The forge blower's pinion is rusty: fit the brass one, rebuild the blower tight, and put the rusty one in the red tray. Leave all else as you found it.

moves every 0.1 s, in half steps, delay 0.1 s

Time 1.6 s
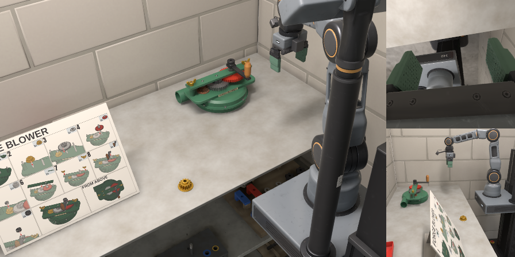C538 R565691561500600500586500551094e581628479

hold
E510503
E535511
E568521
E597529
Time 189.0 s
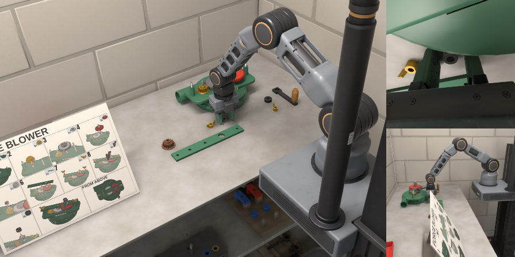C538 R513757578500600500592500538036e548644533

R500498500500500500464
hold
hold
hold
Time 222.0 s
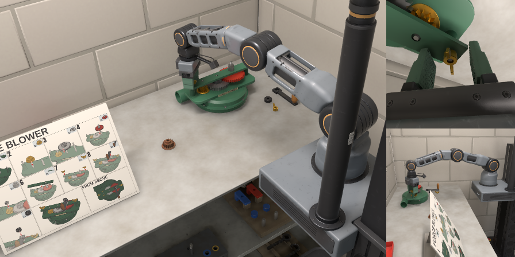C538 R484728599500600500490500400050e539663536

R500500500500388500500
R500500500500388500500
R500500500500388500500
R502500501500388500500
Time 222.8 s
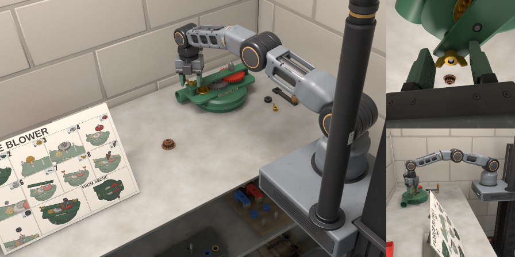C538 R484728599500600499600500500050e539663537

R500500500500388500500
R500502500500386500500
R500500500501386498500
R500500500501388498500
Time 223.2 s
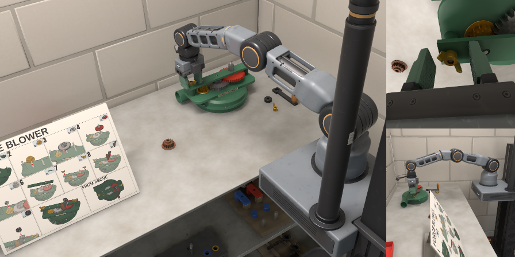C538 R485728599500600500567500574050e539664537

R500500500500388500500
R500500500498388499500
R500498500498388499500
R500500500500386500500
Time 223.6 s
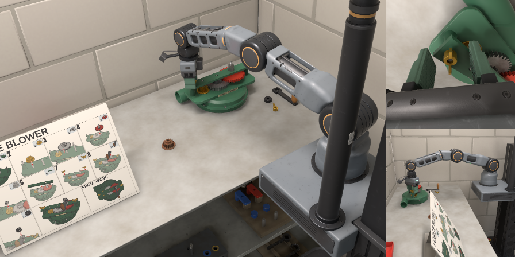C538 R484728599501600500491500600050e539664537

R500500500500386500500
R500500500500386500500
R500500500500386500500
R500500500500388500500
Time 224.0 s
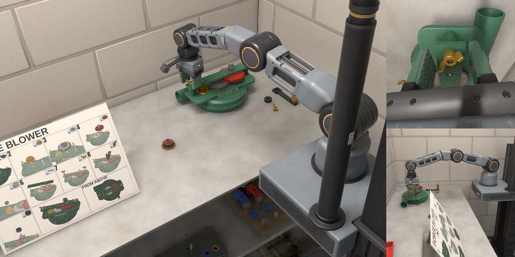C538 R484728599500600500419500559050e539663536

R502500501500388500500
R500500500500388500500
R500500500500388500500
R500498500500394500500
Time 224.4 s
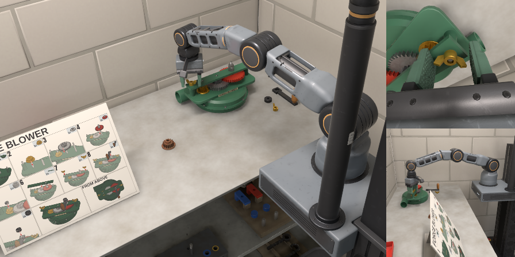C538 R484728599500600500402500480050e539663536

R500500500500434500500
R500500500500476500500
hold
R500500500500500500460
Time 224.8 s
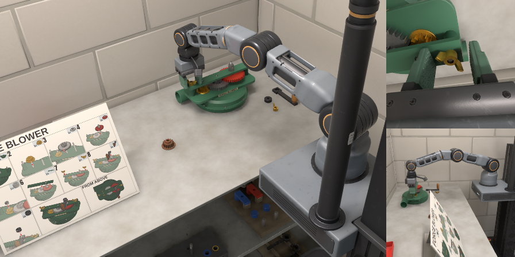C538 R484729599500600500412500452050e539663536

R500500500500500500460
R500500500500500500460
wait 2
R500500500500500500460
hold
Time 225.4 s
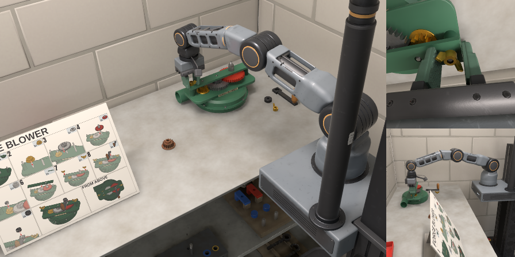C538 R484729599500600500412500452024e539663536

hold
hold
hold
R500500500500508500500
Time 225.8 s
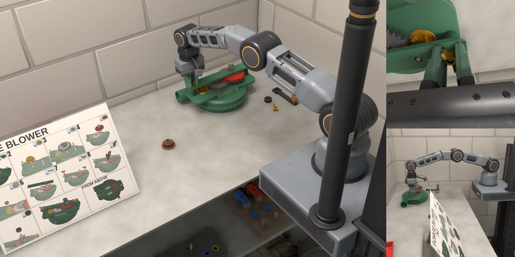C538 R484729599500600500412500452016e539663536

R500500500500546500500
R500500500500588500500
R500500500500610500500
R500500500500612500500
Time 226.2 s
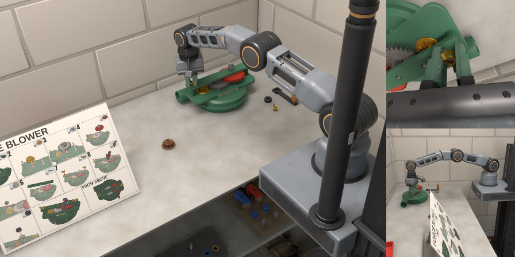C538 R485729599500600500400500504016e539663536

R500500500500614500500
R500500500502614501500
R500500500502614501500
R500500500500612500500
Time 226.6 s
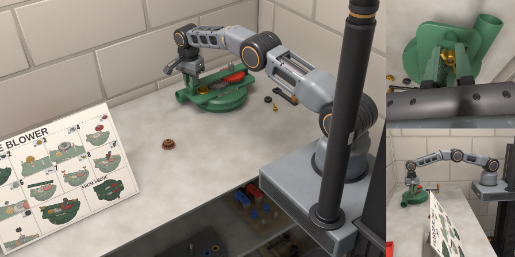C538 R485729599500600500436500577016e539663536

R500500500500612500500
R500500500502612501500
R500500500502614501500
R500500500500614500500
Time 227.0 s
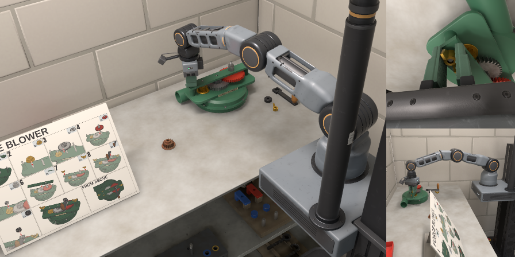C538 R485729599500600500514500599016e539663537

R499500502500614500500
R499500502502612501500
R499502502502614501500
R499502502500614500500
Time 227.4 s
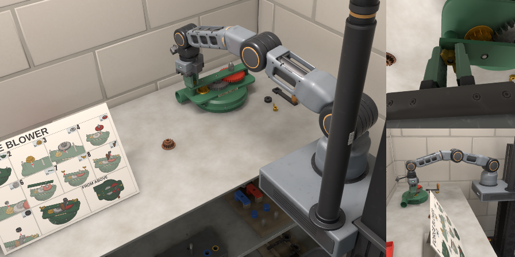C538 R485729599500600499583501556016e539664537

R499500502501612498500
R499500502501612498500
R499500502502612501500
R499500502502614501500
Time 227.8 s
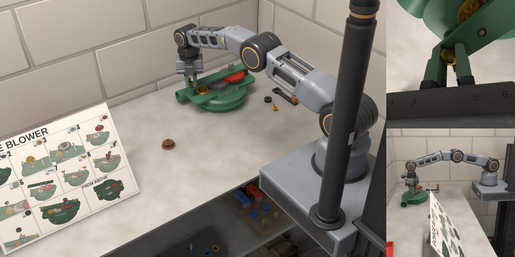C538 R484729599500600499597500476016e539664537

R499500502501614498500
R499500502501614498500
R500500500502612501500
R500500500503612499500
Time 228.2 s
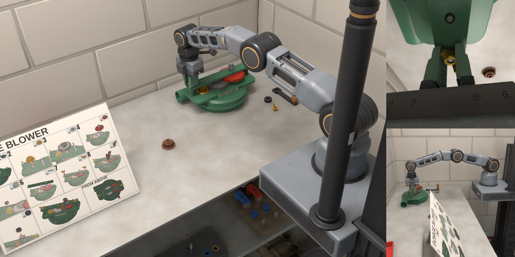C538 R484729599499600499547500412016e539663537

R500500500501612498500
R500500500500612500500
R500500500500614500500
R500500500500606500534
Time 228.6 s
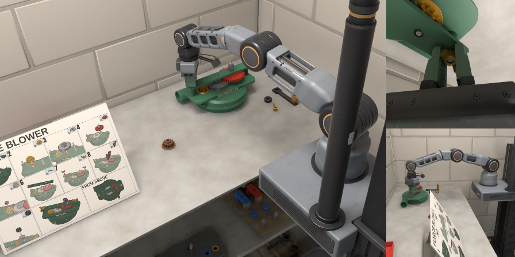C538 R484729599500600500467500406016e539663536

R500500500500568500500
hold
hold
hold
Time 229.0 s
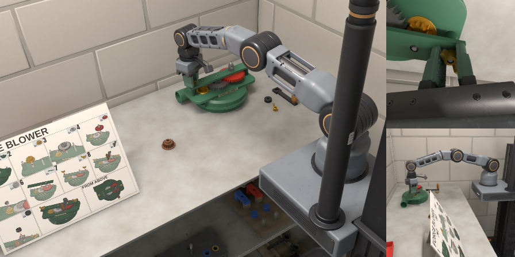C538 R484729599500600500440500420027e539663536

hold
hold
hold
hold
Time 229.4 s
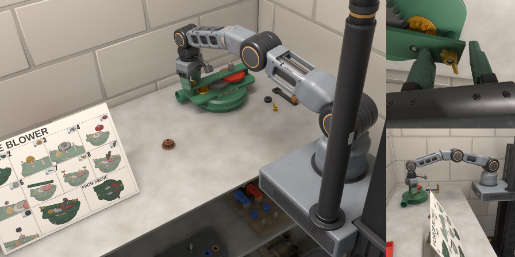C538 R484729599500600500440500420050e539663536

hold
R500500500500458500500
R500500500500414500500
R500498500500396500500
R500498500500396500500
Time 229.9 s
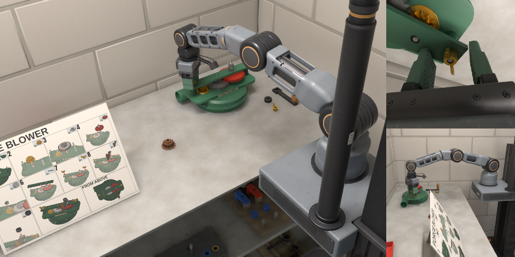C538 R484729599500600500486500401050e539663536

R500500500500396500500
R500500500500396500500
R502500501500396500500
R502500501500396500500
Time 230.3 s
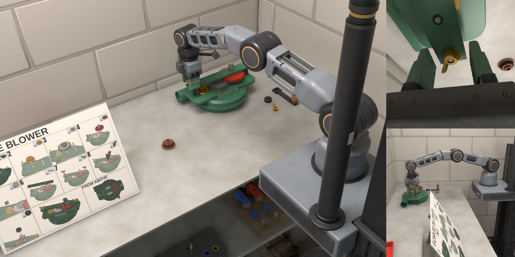C538 R484729599499600500559500419050e539663536

R500500500500396500500
R500500500500396500500
R500500500501396498500
R500500500501396498500
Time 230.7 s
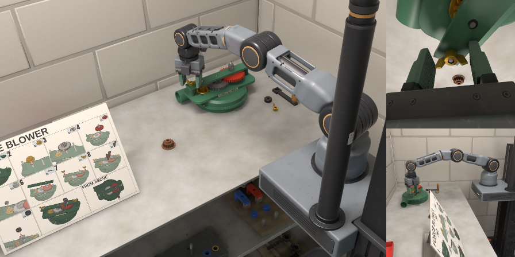C538 R485729599500600500599500483050e539663536

R500500500498396499500
R500500500498404499500
R500500500500440500500
R501500498500476500500
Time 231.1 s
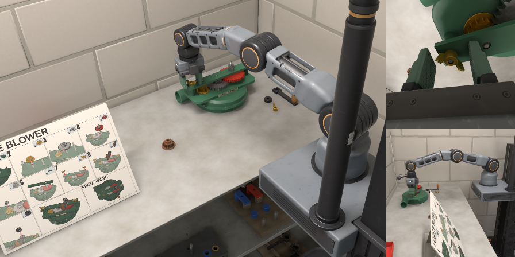C538 R484729599500600500589500546050e539664537

hold
R500500500500500500460
R499500502500502500460
R500500500500502500460
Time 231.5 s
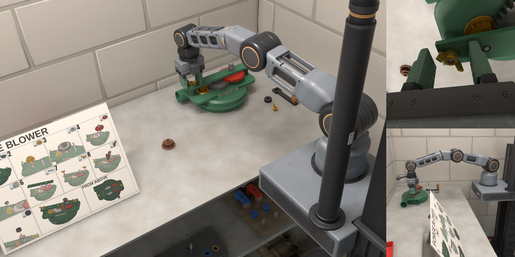C538 R484729599500600500588500547050e539664537

hold
hold
R500500500500500500460
R500500500500500500465
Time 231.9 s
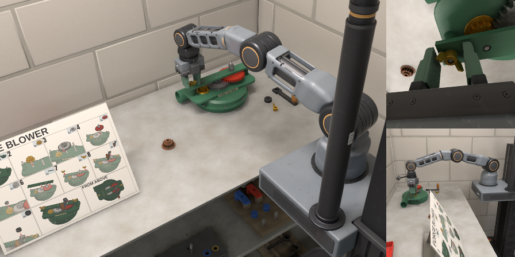C538 R485729599500600500588500547026e539664537

hold
hold
hold
R500500500500504500500
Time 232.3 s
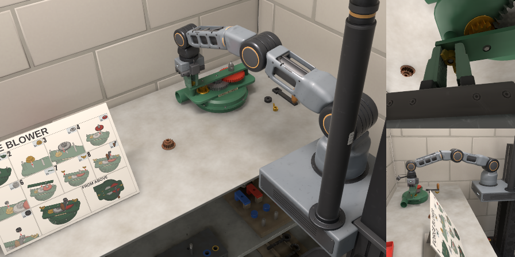C538 R485729599500600500588500547016e539664537

R500500500500528500500
R500500500500550500500
R500500500500538500500
hold
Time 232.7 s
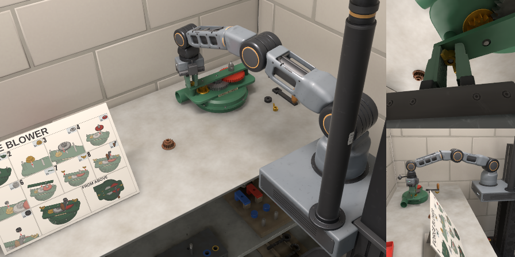C538 R485729599500600500597500524016e539664537

R500500500500502500500
hold
R500500500500504500500
R500500500500516500500
R500500500500530500500
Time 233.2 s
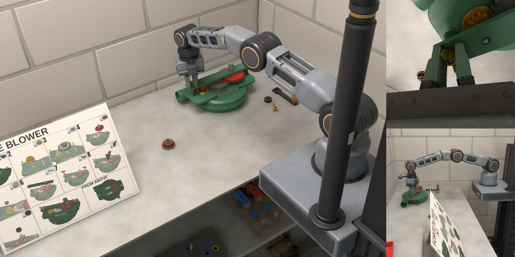C538 R485729599500600499598500521016e539664537

R500500500500536500500
R500500500500538500500
R500500500500538500500
R500500500500538500500
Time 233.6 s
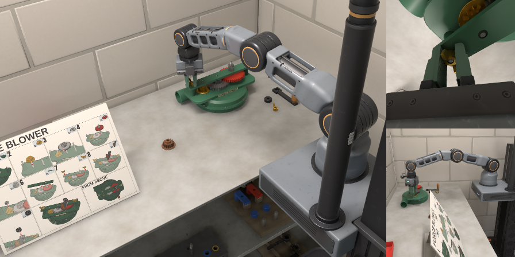C538 R485729599500600499600500495016e539664537

R500500500500536500500
R500500500500536500500
R500500500500538500500
R500500500500540500500
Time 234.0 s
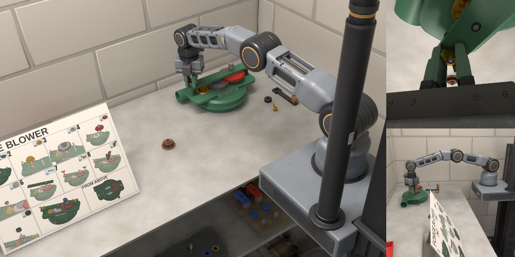C538 R485729599500600499595500468016e539664537

R500500500500538500500
R500500500500536500500
R500500500500530500500
R500500500500520500500
